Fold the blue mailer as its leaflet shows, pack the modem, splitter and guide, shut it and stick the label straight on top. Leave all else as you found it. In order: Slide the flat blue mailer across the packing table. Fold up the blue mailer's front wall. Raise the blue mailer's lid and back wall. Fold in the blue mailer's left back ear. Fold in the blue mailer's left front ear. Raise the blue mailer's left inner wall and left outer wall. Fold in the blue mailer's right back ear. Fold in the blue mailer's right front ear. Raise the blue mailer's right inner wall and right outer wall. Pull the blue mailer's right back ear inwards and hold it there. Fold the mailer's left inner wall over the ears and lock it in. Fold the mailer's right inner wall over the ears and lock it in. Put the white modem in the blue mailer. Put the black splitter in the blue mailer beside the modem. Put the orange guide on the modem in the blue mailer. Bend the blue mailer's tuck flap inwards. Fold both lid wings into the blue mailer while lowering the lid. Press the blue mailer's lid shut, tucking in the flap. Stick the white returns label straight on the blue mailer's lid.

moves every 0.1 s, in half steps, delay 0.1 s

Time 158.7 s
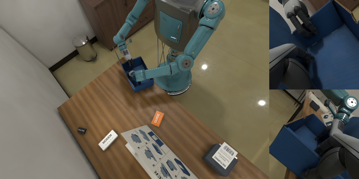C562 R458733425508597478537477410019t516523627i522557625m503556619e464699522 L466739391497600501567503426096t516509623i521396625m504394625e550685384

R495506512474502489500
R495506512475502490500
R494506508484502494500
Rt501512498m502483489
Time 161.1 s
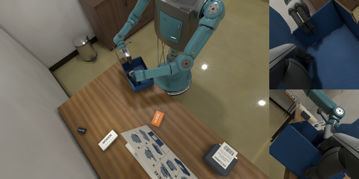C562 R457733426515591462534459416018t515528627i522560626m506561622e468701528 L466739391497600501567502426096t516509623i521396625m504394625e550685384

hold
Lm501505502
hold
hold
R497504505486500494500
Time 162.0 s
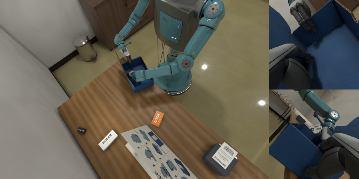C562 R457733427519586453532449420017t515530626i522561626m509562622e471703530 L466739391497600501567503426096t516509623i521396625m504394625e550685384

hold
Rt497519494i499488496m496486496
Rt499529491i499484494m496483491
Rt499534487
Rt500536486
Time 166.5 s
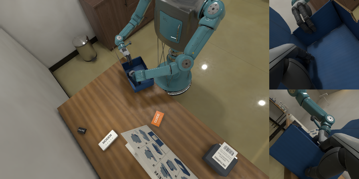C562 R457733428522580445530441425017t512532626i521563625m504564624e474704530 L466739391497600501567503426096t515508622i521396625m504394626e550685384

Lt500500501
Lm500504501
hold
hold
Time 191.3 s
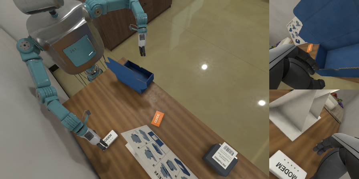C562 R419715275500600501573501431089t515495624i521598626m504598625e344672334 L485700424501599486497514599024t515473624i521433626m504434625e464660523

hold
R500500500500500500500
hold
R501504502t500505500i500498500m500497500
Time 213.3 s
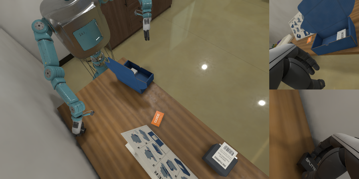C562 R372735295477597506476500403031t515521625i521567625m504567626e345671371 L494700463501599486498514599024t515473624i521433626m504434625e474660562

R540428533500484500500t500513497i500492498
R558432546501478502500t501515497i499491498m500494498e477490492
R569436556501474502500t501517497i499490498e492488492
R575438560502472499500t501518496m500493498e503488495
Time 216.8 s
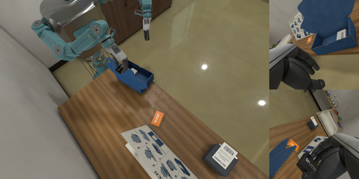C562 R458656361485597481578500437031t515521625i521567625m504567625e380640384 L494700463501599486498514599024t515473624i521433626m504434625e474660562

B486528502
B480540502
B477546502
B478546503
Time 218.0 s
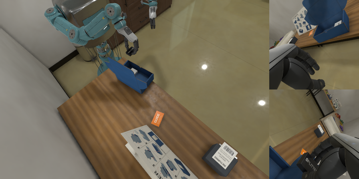C562 R472656391485597481578500438031t515521624i521567625m504567625e394640414 L506700494501599486497514599024t515473624i521433626m504434625e485660592

hold
R499546498
R498590501
R498612499501498502500
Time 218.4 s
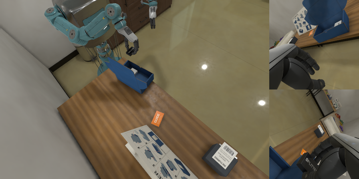C562 R472659392485597481578499438031t515521624i521567625m504567625e393642413 L506700494501599486497514599024t515473624i521433626m504434625e485660593

R499608498
R500608500
R501608502
R500608500
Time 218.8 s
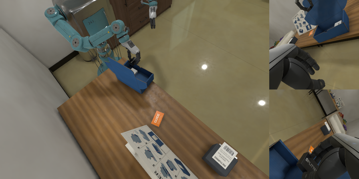C562 R472683391485597481579500439031t515521624i521567625m504567625e390656413 L506700494501599486497514599024t515473624i521433626m504434625e485660593

R500608500e486548508
R500610500e486544510
R500602500e492540515
R500564500
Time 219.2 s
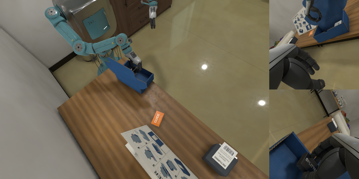C562 R472706392485597481579500439031t515521624i521567625m504567625e387667415 L506700494501599486497514599024t515473624i521433626m504434625e485660593

Rt500514497i500492498m501494498
Rt500513497i500493498m501495498
hold
Rt500513498
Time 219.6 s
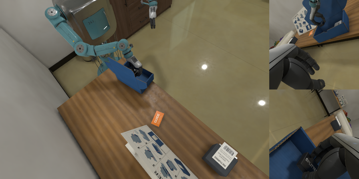C562 R472714392485597481579500439031t515521624i521567625m504567625e387670416 L506700494501599486497514599024t515473624i521433626m504434625e485660593

Rt501513498
hold
hold
hold
R499536498
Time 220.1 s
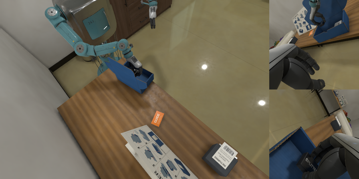C562 R472714392485597481579500439031t515521624i521567625m505567625e386670416 L506700494501599486497514599024t515473624i521433626m504434625e485660593

R499574496
R498592499
R500586500t501514497
R500570500t502515497i499492498m500494498
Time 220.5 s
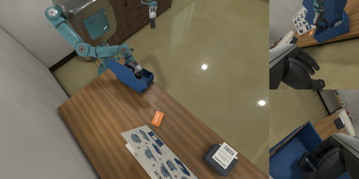C562 R472727391484597481579501439031t515521624i521567625m505567625e387674419 L506700494501599486497514599024t515473624i521433626m504434625e485660593

R500550500t502517497i499491498m500493498
R500528500t502515497i499492498m500494498
Rt501513498i500493499m500495499
R500500500
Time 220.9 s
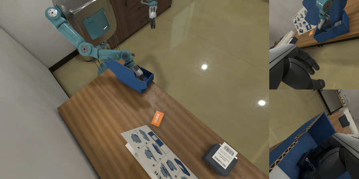C562 R472738391485597481579500439031t516521624i521567625m505567625e388678423 L506700494501599486497514599024t515473624i521433626m504434625e485660593

hold
Rt500509498i500494498m500496498
Rt500503499i500498499m500498499
Rt500499500i500501500m500501500
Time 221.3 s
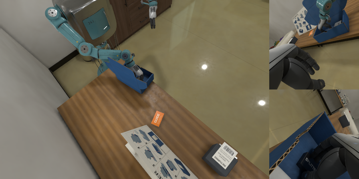C562 R472738391485597481579500439031t516521625i521568626m504567626e388678423 L506700494501599486497514599024t515473624i521433626m504434625e485660593

Rt500499500i500502500m500502500
Rt500499500i500502500m500502500
R500500500t500498500i500503500m500503500
Rt500495500i500507500m500507500
Rt500493500i500510500m500510500
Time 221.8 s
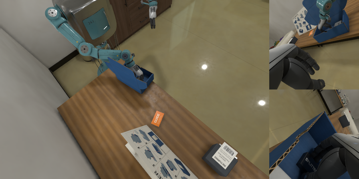C562 R472738391485597481579500439038t516518625i521571626m504571626e388678423 L506700494501599486497514599024t515473624i521433626m504434625e485660593

Rt500497500i500507500
hold
Rm500501500
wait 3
R500458500 L528502505502502499500t500506500i500495500m500494500
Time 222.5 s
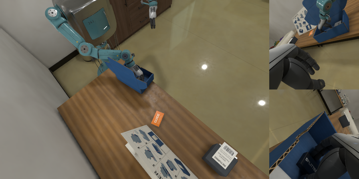C562 R472738391485597481579500439051t515514625i521579626m504580626e388678423 L506700494501599486497514599024t515473624i521433626m504434625e485660593

R500418500e487476468 L555506510504504501500t500511500i500489500m500489500
R497402505501500498500e486472463 L568506512504506501500t500516500i500485500m500485500
R493412512501498498500 L568508512504506499500t500517500i500483500m500483500
R482424526503492497500 L568508512504506499500t500518500i500483500m500483500
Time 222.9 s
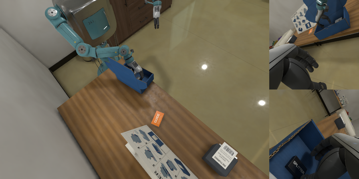C562 R471725392486597481579499439051t515514625i521579626m504580626e386674418 L516701496500599488500512599045t515483625i521423626m504423625e488659590

R472440541505486495500 L568508512504504501500t500516500i500484500m500484500
R462456558508482492500 L568506512506504500500
R456470572509478489500 L568506512506504498500
R450478580509476489500e438524480 L568506512504506499500t500502500
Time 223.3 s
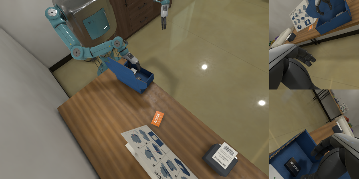C562 R466711400492598483584497446051t515514625i521579626m504580626e378675412 L530702499500600491503509600086t515503625i522402626m504403625e491664583

R446480583511474489500e439522482 L568508512504506499500
R447480585511474487500e442522487 L568508512506504498500
R447482585511474487500e446520492 L568508512506504498500
R449482585511474489500 L568506512506504498500
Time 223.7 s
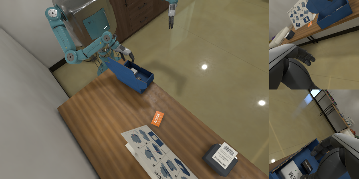C562 R456706417504599489592492462051t515514625i521579626m504580626e365680408 L545704501500600494508506600089t515505625i522401626m504402625e495666571

R451482578511476489500 L561506512506504498500
R470490550508484492500 L538504508
R489498520 L513502503502502499500
hold
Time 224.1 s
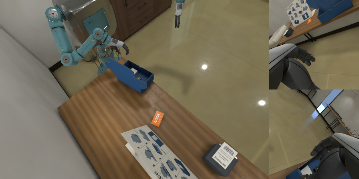C562 R447702433514599496596485477051t515514625i521579626m504580626e356683408 L556705504500600497511503599089t515505625i522401626m504402625e500664559

hold
hold
hold
B501502498
B502508490
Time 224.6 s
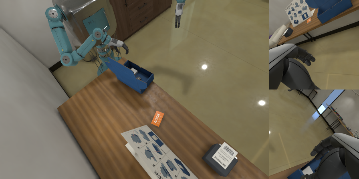C562 R447702433514599497596486477051t515514625i521579626m504580626e355683408 L557705504500600498511502599089t515505625i522401626m504402625e500663558

B504518479
B506529469
B509538459
B511545450
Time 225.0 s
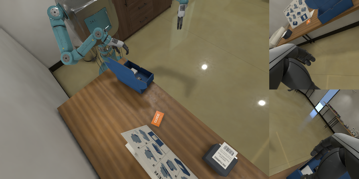C562 R448702432514599496595486472051t515514625i521579626m504580626e356683413 L562705497500600498517502599089t515505625i522401626m504402625e508663555

B513551443
L502500499 B515557437
B516561433
B517563430
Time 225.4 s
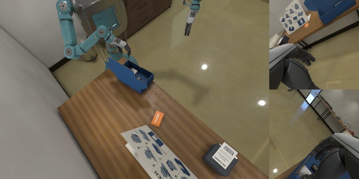C562 R453702431513599494589486456051t515514625i521579626m504580626e358683427 L576705475499600498534502594089t515505625i522401626m504402625e533663541

B518564428
B518564428
B517562431
B515558435
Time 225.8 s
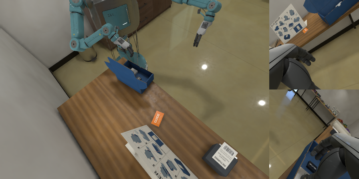C562 R459702427511599491577486437051t515514625i521579626m504580626e366683445 L589705443499600498553502584089t515505625i522401626m504402625e561663517

B514553440
B512548446
B510541454
B508533464
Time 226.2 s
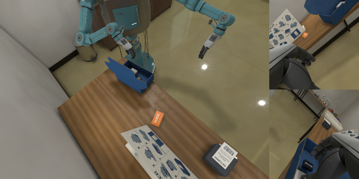C562 R463702424509599489564486424051t515514625i521579626m504580626e374683458 L593705415498600498568502573089t515505625i522401626m504402625e580663492

B506524474
B503514484
B501505493
B499504495
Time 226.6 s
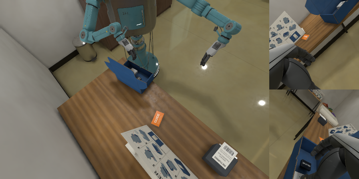C562 R465703421508599489557486419051t515514625i521579626m504580626e379683463 L594705401498600499574502567089t515505625i522401626m504402625e587663480

B499510488
B499518478
B498526470
B498533462
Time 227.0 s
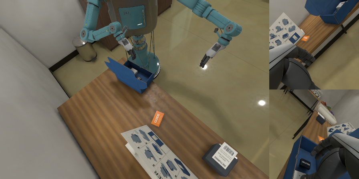C562 R464702422508599488554486417051t515514625i521579626m504580626e381683467 L593705397498600498577502564089t515505625i522401626m504402625e589663476

B498539454
B498544447
B497549441
B497554435
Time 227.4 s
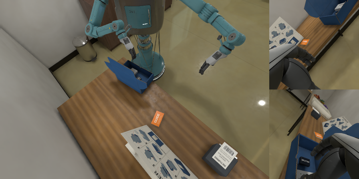C562 R466702424506599487542486410051t515514625i521579626m504580626e389683480 L589705381498600499585502553089t515505625i522401626m504402625e597663460

B498558430
B499562427
B498564424
B498566421
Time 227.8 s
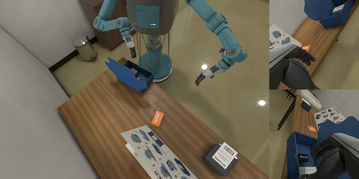C562 R468702427503599486522486403051t515514625i521579626m504580626e405683497 L580705359498600499594502534089t515505625i522401626m504402625e604663434

B499567420
B499567419
B498566420
B498565422
